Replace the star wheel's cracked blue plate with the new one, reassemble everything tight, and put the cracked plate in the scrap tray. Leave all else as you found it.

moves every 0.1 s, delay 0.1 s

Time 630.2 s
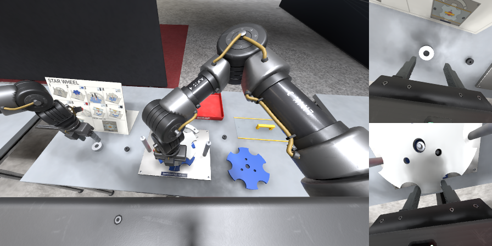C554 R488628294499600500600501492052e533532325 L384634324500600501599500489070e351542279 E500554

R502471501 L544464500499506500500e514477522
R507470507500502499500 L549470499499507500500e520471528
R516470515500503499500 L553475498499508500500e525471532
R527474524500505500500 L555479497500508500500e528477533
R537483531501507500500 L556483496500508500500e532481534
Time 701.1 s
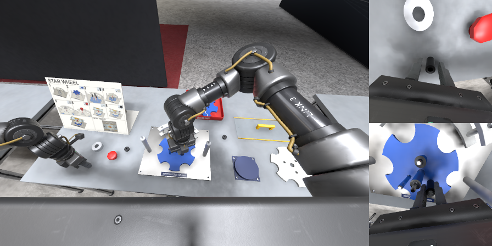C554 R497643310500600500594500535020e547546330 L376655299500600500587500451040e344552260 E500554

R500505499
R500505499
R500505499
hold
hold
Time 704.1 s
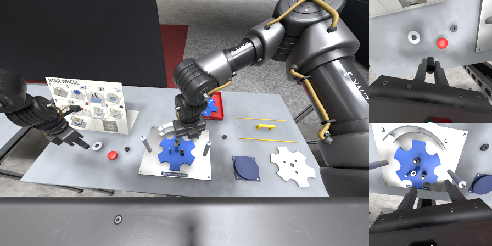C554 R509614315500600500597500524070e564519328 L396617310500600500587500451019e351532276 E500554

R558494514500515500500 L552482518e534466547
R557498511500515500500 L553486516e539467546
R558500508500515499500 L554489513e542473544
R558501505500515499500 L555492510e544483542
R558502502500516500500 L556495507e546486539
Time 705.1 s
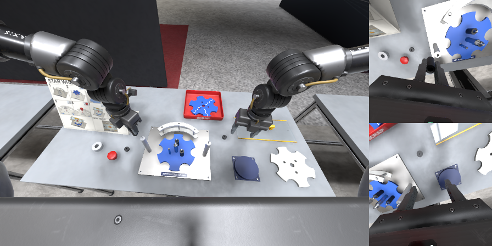C554 R568614318500600500595500470070e623522308 L452609319499600500587500451019e398513317 E500554

R556507483500516500500 L555503489e557498520
R555509480500516499500 L554507487e557503518
R553511476500516499500 L548516486e554512517
R551513475500516499500 L540526487e549519515
R547516473500516500500 L525531491e534525512
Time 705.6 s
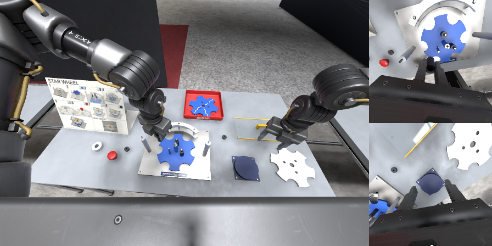C554 R596619307500600500583500444070e647531283 L478615313499600500587500451019e426516326 E500554

R545519471500516500500 L513531495
R542525468500516499500 L504525498
R538530469500515499500 L501518499e502522506
R532537471500513499500 L500511500e499516504
R525541476500511499500 L500506500
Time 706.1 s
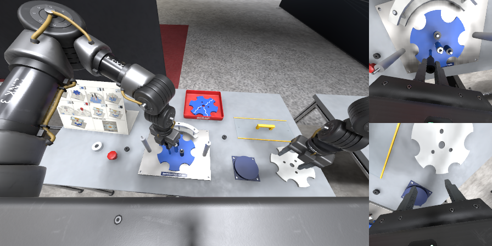C554 R616633292499600500565500424070e659546254 L482627311500600500587500451019e432528330 E500554

R518541483500508499500
R510535490500505500500
R505526495 L499500500
R501518498e499505501
R500511499e499504502
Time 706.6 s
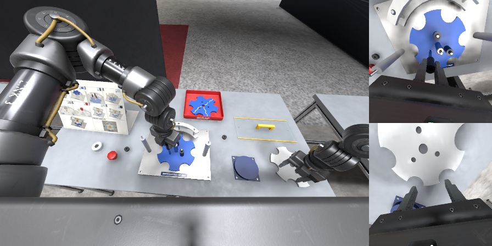C554 R622650287500600500559500419070e659550250 L482627311500600500587500451019e432528330 E500554

R500506500e499503501
R500502500
R500501500500501500500
hold
hold
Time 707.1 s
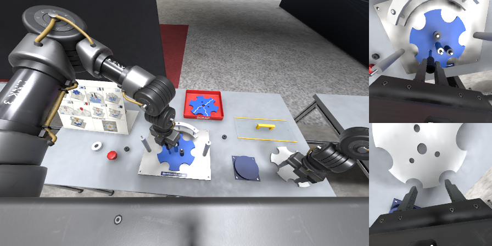C554 R622651287500600500558500419070e659551250 L482627311500600500587500451019e432528330 E500554

hold
R499501500 L500501501
R499504500 L500503501
R500505500 L500504501500499500500
R500506500 L500505500
R500506499 L500505500
R500506499 L500506499
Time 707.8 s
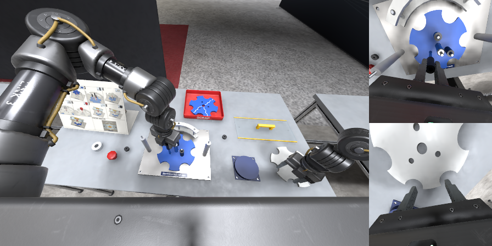C554 R622653287500600500558500419070e659551251 L482628312500600500587500451019e432530330 E500554

R500505500 L500506500
R500505500500501500500 L500506500
R499505500 L500505500
R499506500 L500505500
R500506500e499504500 L499505500
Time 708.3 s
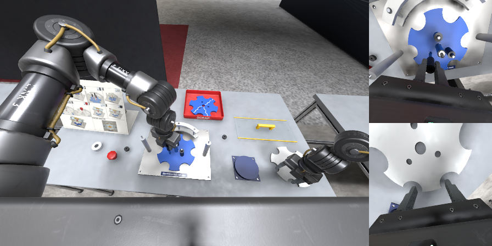C554 R622656287500600500558500418070e659552253 L482631312500600500587500451019e432532330 E500554

R500506500 L499506500
R500505499 L500506500
R500505500 L500505500
L500505500
L500505499
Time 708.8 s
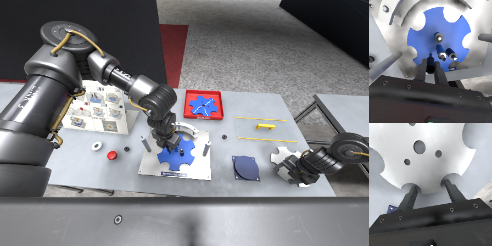C554 R622659287500600500558500418070e659553254 L482634312500600500587500451019e433535331 E500554

R499500500 L500505499
L500505500
L500506500
L500506500
L500505500
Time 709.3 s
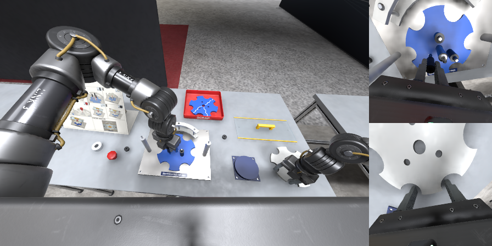C554 R622659287500600500558500418070e659553254 L482637312500600500587500451019e433538331 E500554

L500505500
L500506500
L500506500
L500505500
L499505500
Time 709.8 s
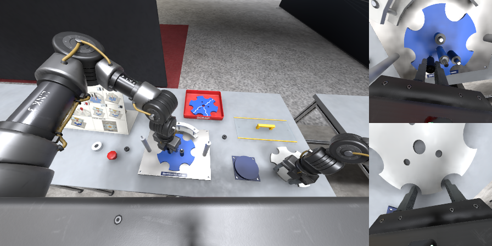C554 R622659287500600500558500418070e659553254 L482640312500600500587500451019e433540331 E500554

L499505500
L500505500
L500506499
L500506499
L500505500
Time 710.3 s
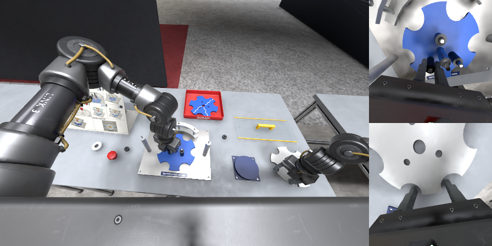C554 R622659287500600500558500418070e659553254 L482643311500600500587500451019e433543332 E500554

L500505501
hold
hold
hold
R500500500500500500460 L500500499500500500540
R500500500500500500460 L500500499500500500540
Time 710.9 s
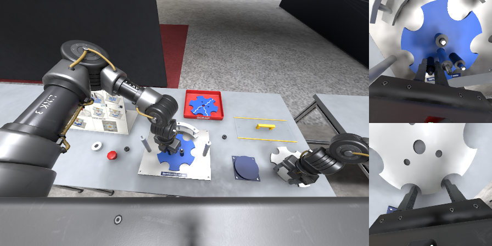C554 R622659287500600500558500418070e659553254 L482645312500600500587500451019e434544332 E500554

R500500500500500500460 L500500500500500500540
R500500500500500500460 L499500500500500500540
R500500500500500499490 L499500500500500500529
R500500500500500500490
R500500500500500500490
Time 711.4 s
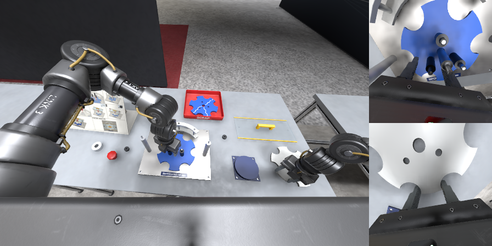C554 R622660287500600500558500418052e659553254 L482645312500600500587500451070e433544332 E500554

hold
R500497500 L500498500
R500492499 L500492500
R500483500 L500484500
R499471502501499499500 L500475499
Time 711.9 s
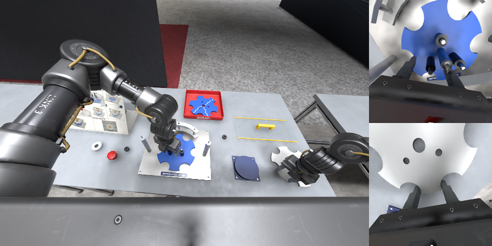C554 R622658286499600499558500418052e659553252 L482643311500600500587500451070e433542331 E500554

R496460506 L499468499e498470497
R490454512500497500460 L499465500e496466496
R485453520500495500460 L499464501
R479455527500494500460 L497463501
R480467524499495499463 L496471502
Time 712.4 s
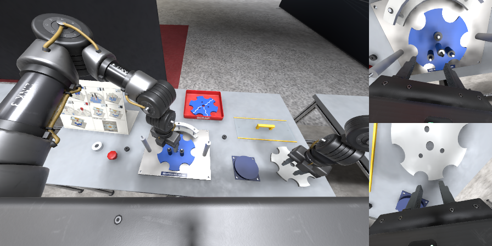C554 R617637293500600501562501421031e659548255 L481626312500600500587500451070e431526329 E500554

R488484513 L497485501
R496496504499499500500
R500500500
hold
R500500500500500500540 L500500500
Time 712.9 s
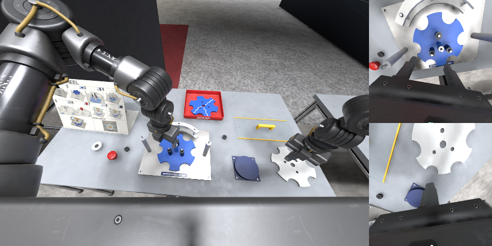C554 R613631297500600500564500423000e657546261 L481620312500600500587500451070e429523328 E500554

R499500500500500500540
R499499500500500500540
R500500500500500500540
R500500500500500500540
R500500500500500500528
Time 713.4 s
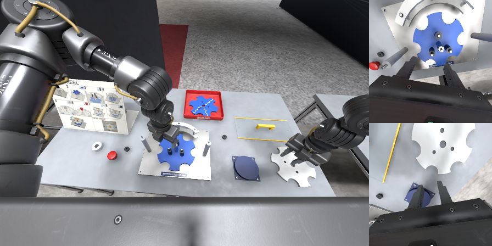C554 R613631297500600500564500423050e657546261 L481620312500600500587500451070e429523328 E500554

hold
hold
R501500498 L499498500
R504501495500501500500 L499492500
R509504489500502500500 L493486501500499500500
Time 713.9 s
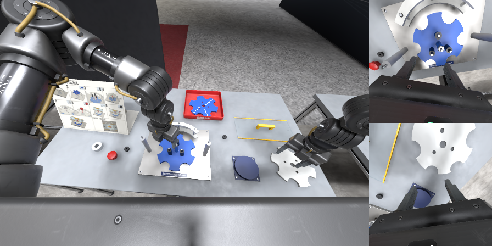C554 R614631297500600500564500423070e658547259 L480620312500600500587500451070e429522328 E500554

R515510482500504500500 L482480504500497500500
R518518479500505500500 L468480507500496500500
R515529482501504500500 L455486510500495500500
R510534487500503500500 L447494512500494500500
R506532492 L444499513500493500500e442500481
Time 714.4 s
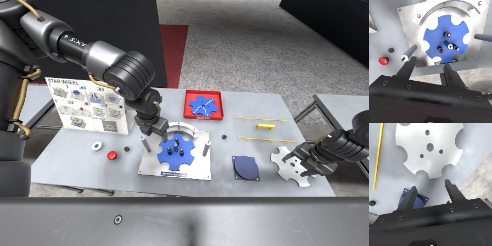C554 R621640289500600500559500419070e659550249 L466612316500600500590500457070e408517323 E500554

R503525497 L445501512500493500500e444502478
R502518499 L445503510500493500500e446506475
R501511499501500500500 L444504508500493501500e445508472
R500506499 L443504508500493501500e449509469
R499503500 L444505507500493501500e453511468
